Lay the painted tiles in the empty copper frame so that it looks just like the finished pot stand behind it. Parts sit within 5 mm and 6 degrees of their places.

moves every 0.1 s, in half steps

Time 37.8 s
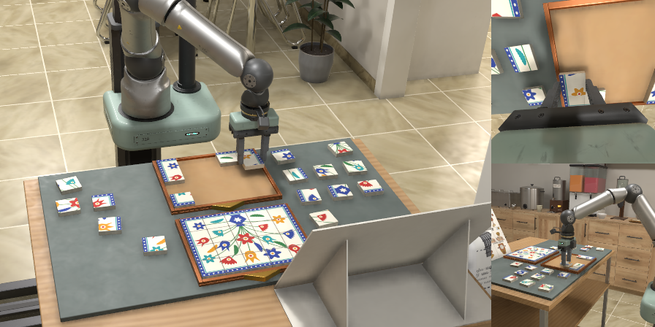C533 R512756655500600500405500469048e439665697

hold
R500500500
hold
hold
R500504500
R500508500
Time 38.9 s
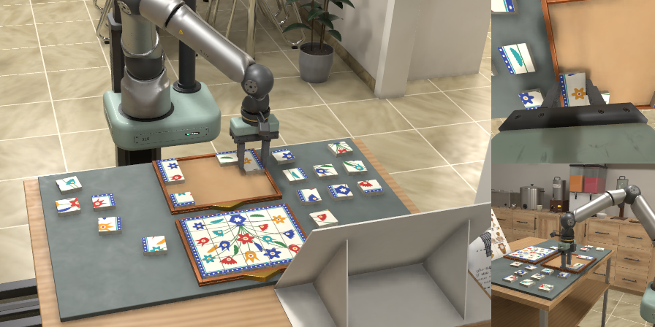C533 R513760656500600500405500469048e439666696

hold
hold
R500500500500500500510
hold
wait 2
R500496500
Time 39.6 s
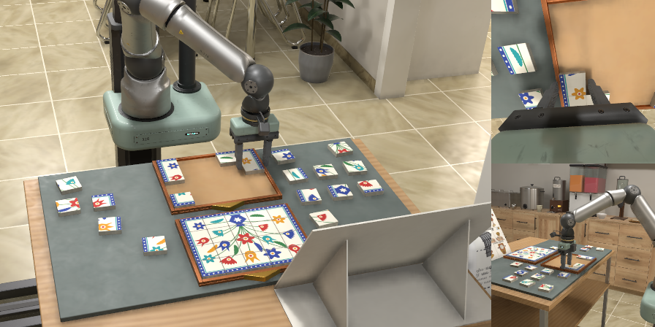C533 R513760656500600500405500469058e439666696

R500490500
R508484499
R523478494
R553480488500498500500
R586490480500496500500
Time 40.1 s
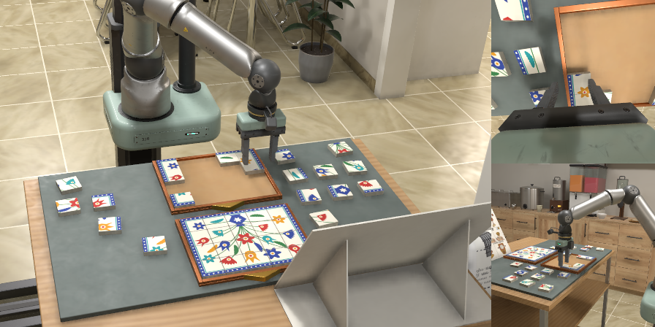C533 R519755655500600500405500469058e443668695

R602502477500494500500e575554461
R595508479500494500500e573556466
R567508485
R533508492
R509504497
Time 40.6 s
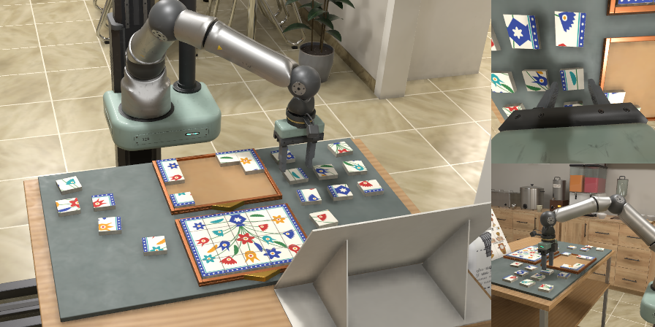C533 R539756650500600500406500466058e459679688

R502502499
hold
R500500500
hold
R500508500
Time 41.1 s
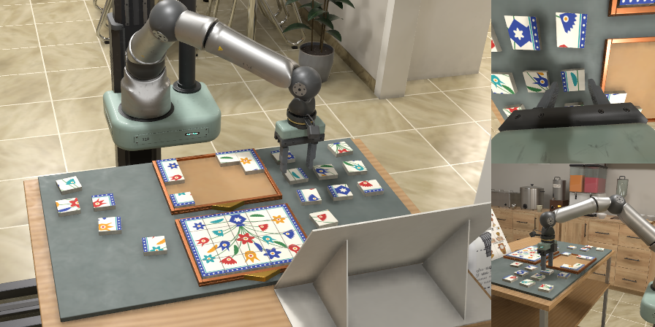C533 R540757650500600500406500466058e460679688

R499520498
R499522498
R500516500
R501510502
hold
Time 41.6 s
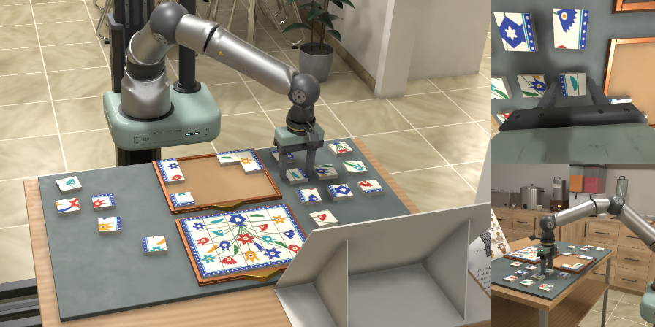C533 R539761650500600500406500466058e460681687

R500500500500500500480
hold
hold
hold
R500494500
R500482500
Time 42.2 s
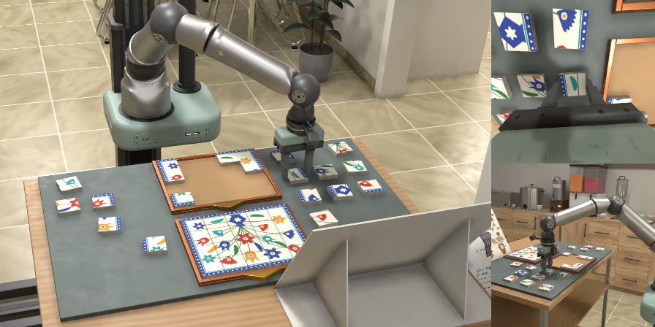C533 R539761650500600500406500466048e460680687

R492472501500494500500
R478464504500486500500
R451466505500468500500e449476505
R417478506500446500500
R393490508500430500500
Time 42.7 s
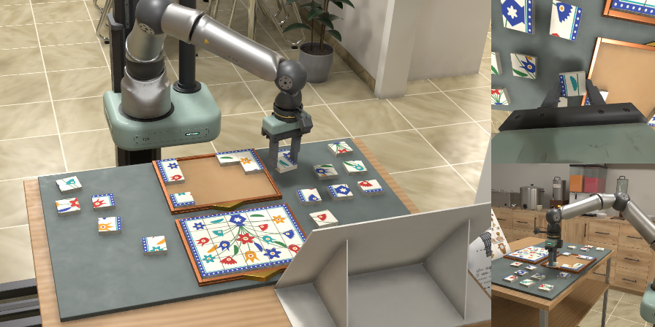C533 R528753651500600500418500443048e449674689

R383496512500422500500e393472515
R377500512501418502500e389482516
R376502510503418501500e388488520
R377502512503418501500e390496524
R376506510501418502500e389504527
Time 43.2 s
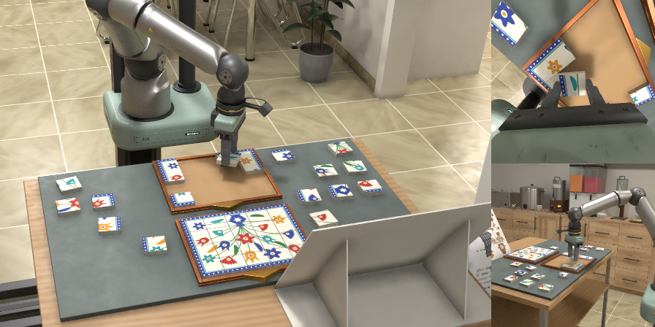C533 R495753654500600500481500402048e418669695

R389510510500426500500e399512525
R410510509500440500500e416516521
R438508505501458502500
R469508502501478502500
R492506501
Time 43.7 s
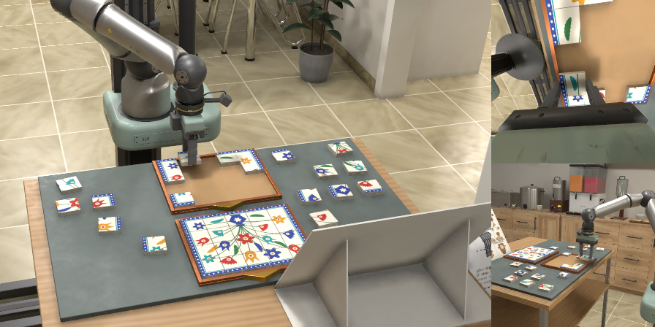C533 R474755656500600500530500405048e398672700

R498502501
R500500500500500500500
hold
hold
R500504500
R500510500
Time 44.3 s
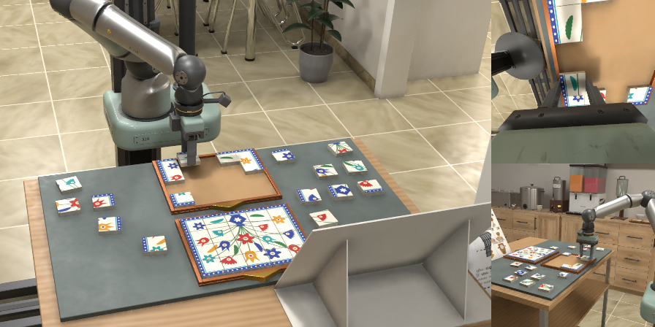C533 R473756656500600500530500405048e398673700

R500514500
R500514500
R496512501
R496510501
hold
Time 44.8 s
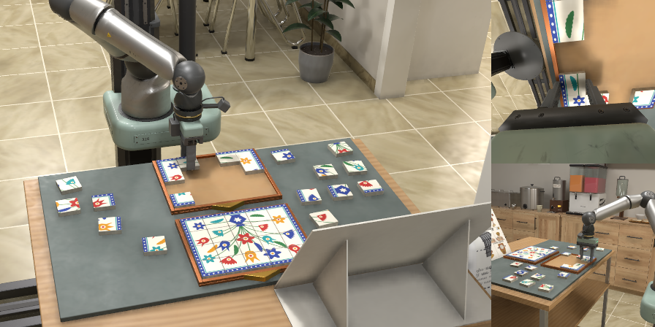C533 R473760656500600500530500405048e398673699

hold
hold
R498500501500500500510
hold
R500500500
hold
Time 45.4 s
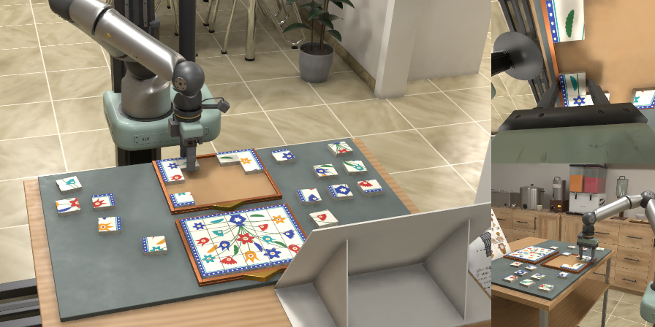C533 R473760656500600500530500405058e398673699

R500496500
R500490500
R507484495
R517478488
R539480473
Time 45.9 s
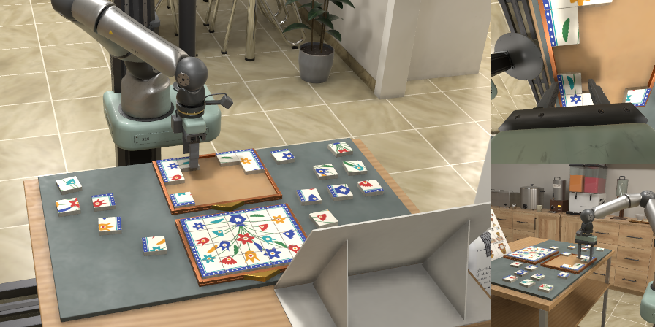C533 R475756654500600500530500405058e400673699

R566488458e554520453
R589494445e572532439
R597498438e586536438
R598500436500502500500e592540442
R598502436e596544449
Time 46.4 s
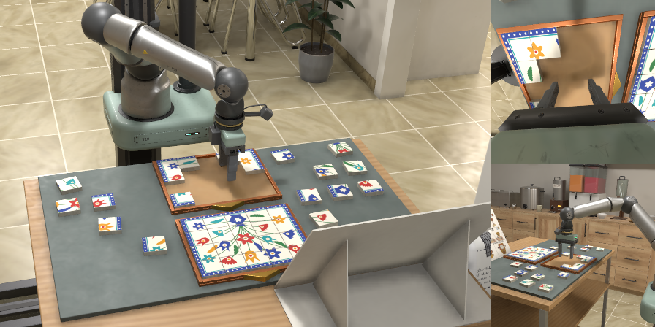C533 R500754638500600501529501404058e420681684

R600504435e603548455
R600506435e608552464
R590506443497502499500e601552473
R574508452
R549508466
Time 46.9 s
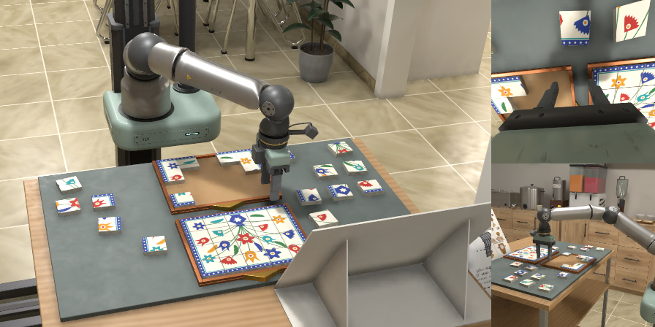C533 R524756623500600501529501404058e448695674

R526506482
R506502494
hold
hold
hold
B500503500
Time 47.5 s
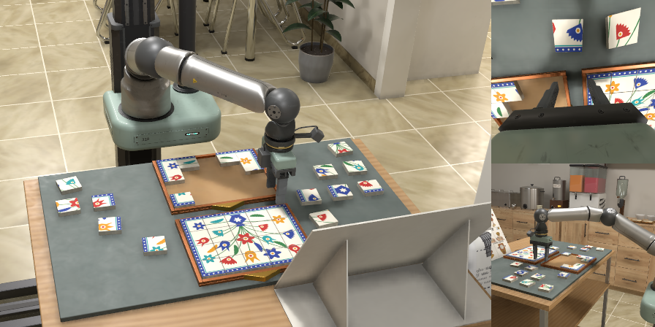C533 R526757621500600500529500404058e452697674

B500512500
B500525500
B500538500
B500549500
B500556500
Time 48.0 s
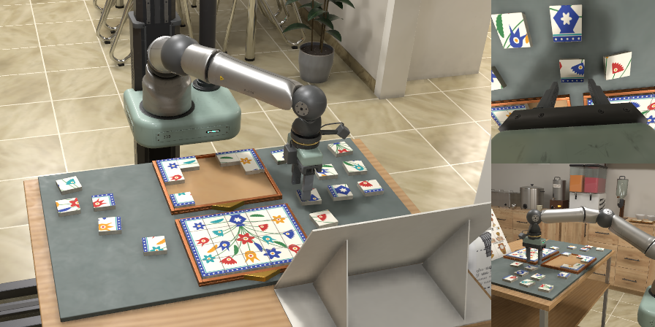C533 R544757627500600500529500404058e467697679

B500560500
B500561500
B500559500
B500555500
B500547500
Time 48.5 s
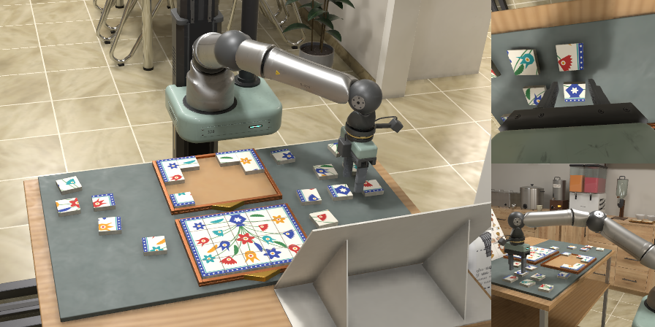C533 R575757637500600500529500404058e499697689

B500538500
B500526500
B500512500
hold
hold
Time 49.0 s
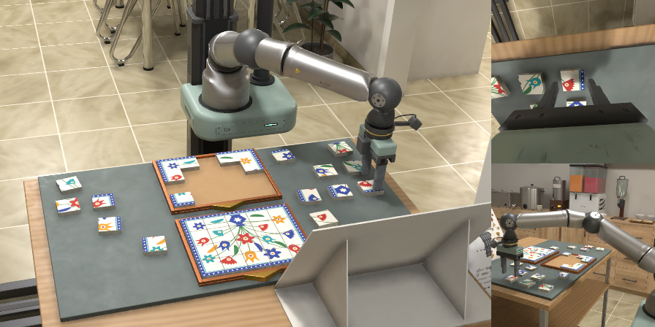C533 R584757640500600500529500404058e511697693

hold
hold
R500502500
R503514501
R504524501500502500500
R504520501
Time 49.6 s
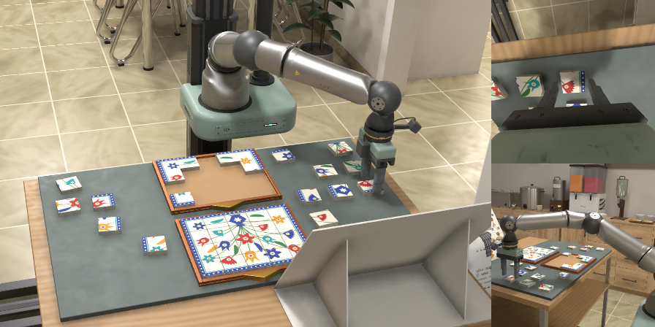C533 R584759640500600500528500404058e510698692

R503512501
hold
R498502501500500500480
hold
R500500500
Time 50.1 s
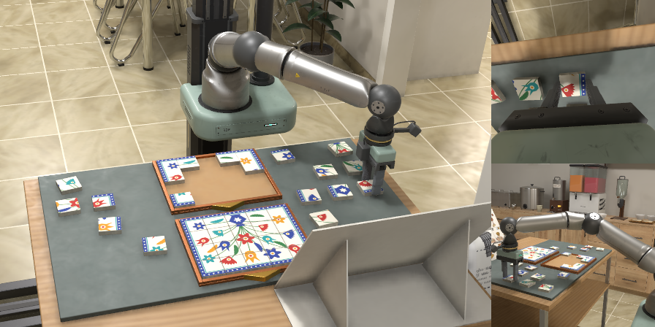C533 R585761640500600500528500404048e510699692

hold
R500498500
R500488500
R497478499
R484468497
R466464493
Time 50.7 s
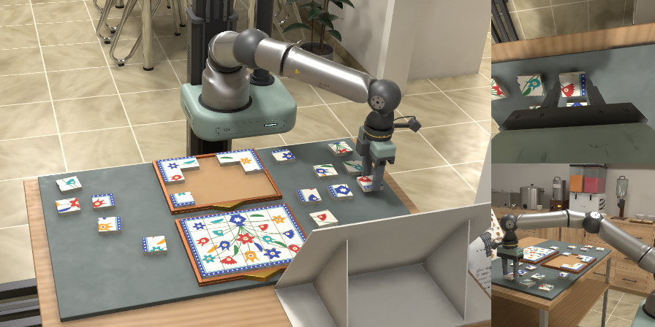C533 R583757640500600500528500404048e509697693

R430472487
R398484481500498500500e415480500
R377494476
R372498473
R368498475e407486514
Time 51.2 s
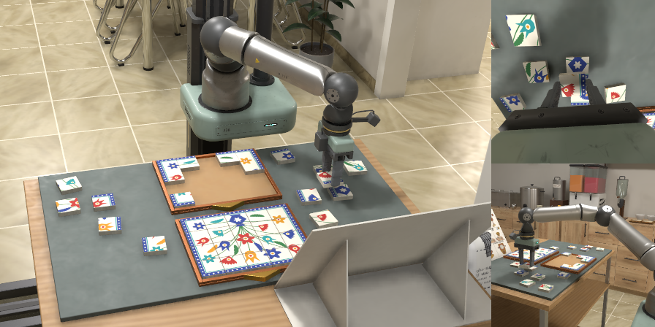C533 R555753634501600499529499404048e487690695

R368500475e412494514
R370500474e419496518
R370500474501498502500e424500520
R368502475
R370502474
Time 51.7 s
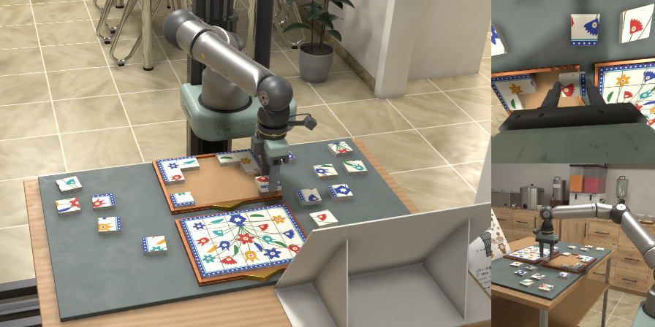C533 R518753627500600500530500404048e465690700

R371504476500498500500
R374508474e442518516
R393510479
R416512485
R452508491
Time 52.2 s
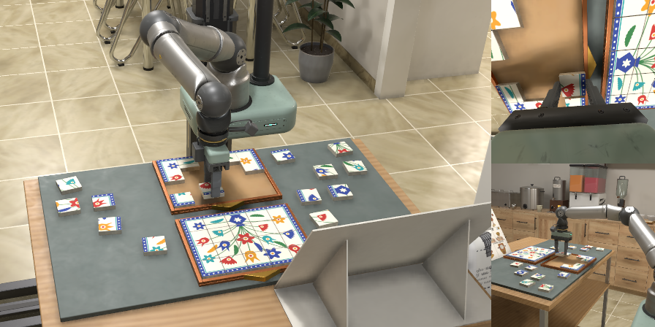C533 R487755622500600500530500405048e451693704

R479506495
hold
hold
hold
R502504499
R502508499
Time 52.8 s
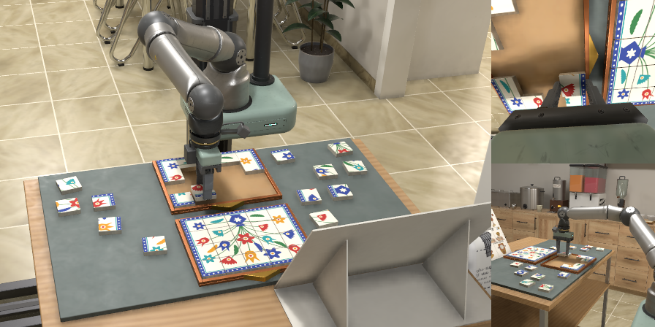C533 R485756621500600500530500405048e450693704

R502514499
R500516500
R499512498
R499508496
hold
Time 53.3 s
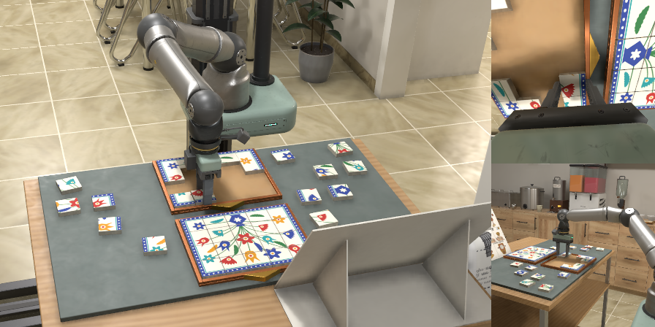C533 R485760620500600500530500405048e450695704

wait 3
R497502499
hold
hold
R498502501500500500510
hold
hold
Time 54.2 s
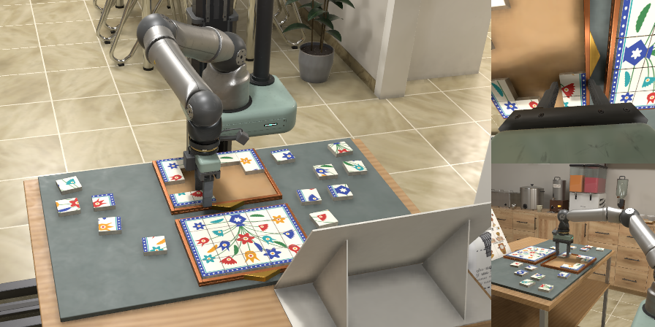C533 R484760620500600500530500405058e450695704

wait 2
R500494500
R497486499
R484478497
R464478496
R430484493500502500500e476508511
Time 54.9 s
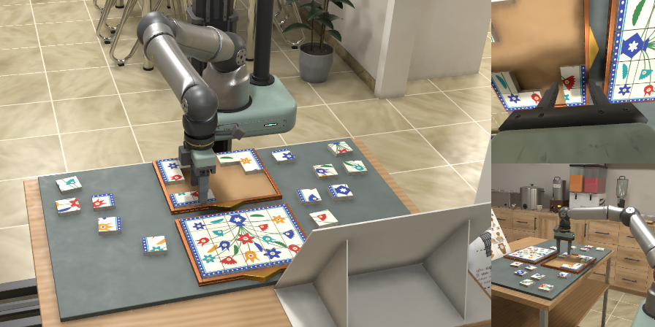C533 R480756620500600500530500405058e449694705

R396492488e467518509
R374498485500502500500e467522509
R368500485500502500500e472524506
R366504486500502500500e478530497
R370506487e486536490
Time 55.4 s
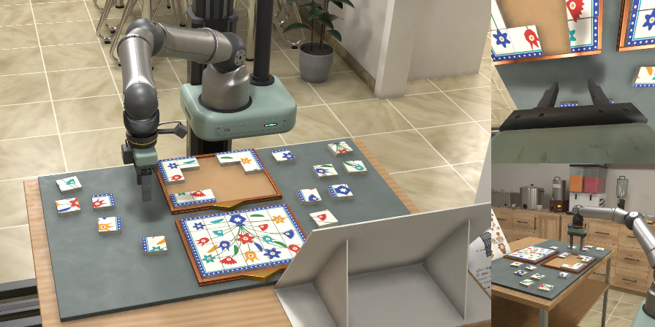C533 R447755616501600500529500404058e441700706

R392508487500502500500
R418508489
R451506494499502503500
R478506497
hold
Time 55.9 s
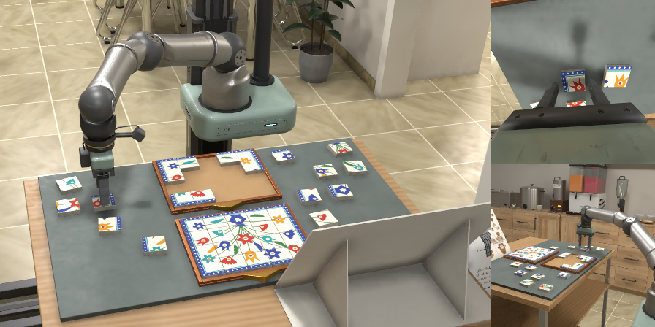C533 R427757614500600500527500404058e441707703

hold
hold
hold
R502512499
R501524497
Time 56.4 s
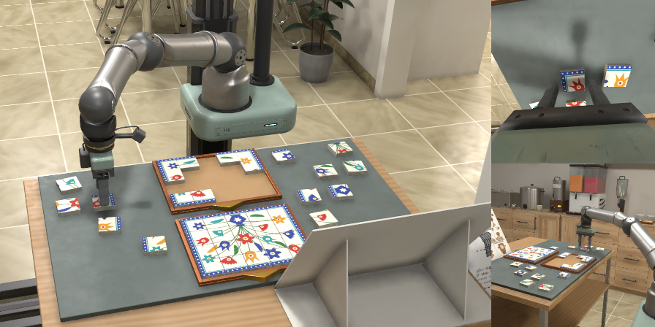C533 R427758614500600500527500404058e441707703

R499522498
R500512500
R501506502
R500504500500500500480
hold
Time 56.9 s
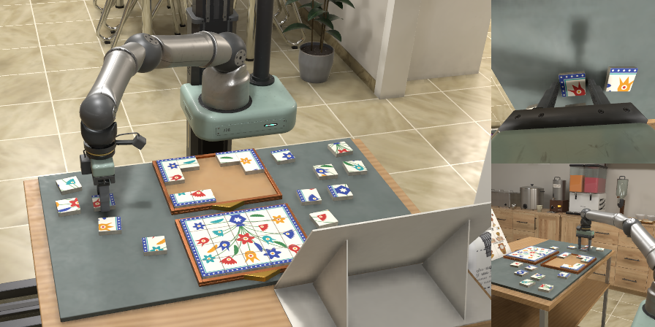C533 R427761614500600500527500404050e440708703

R500500500
hold
R500498500
R500488500
R503478501
R514468504500506500500
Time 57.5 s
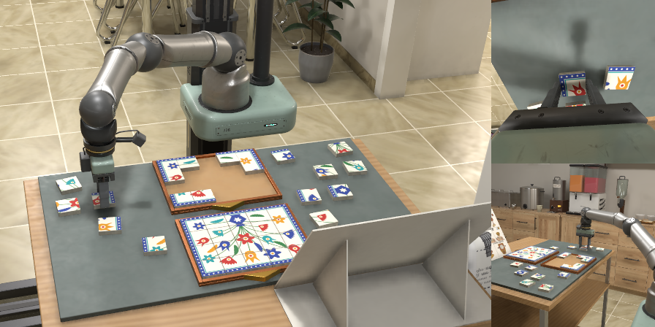C533 R428759614500600500527500404048e441707703

R532462506500516500500
R566470513500530500500e496466518
R594484520502544499500
R612494522502554499500
R621498523499558498500
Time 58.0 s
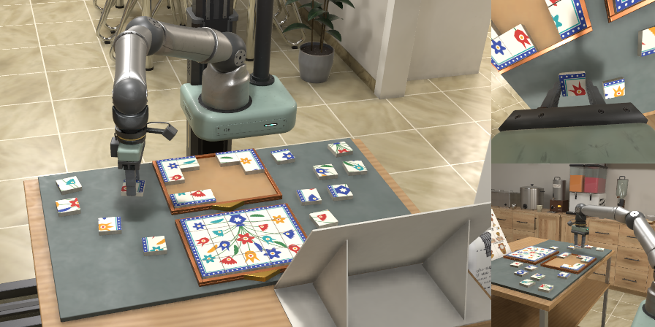C533 R448753618500600500494500400048e442697708

R621500525499558498500
R621498525499558498500e529462505
R623500524502558499500e535468498
R621500525502560499500e543468495
R623500524500560500500e551468495
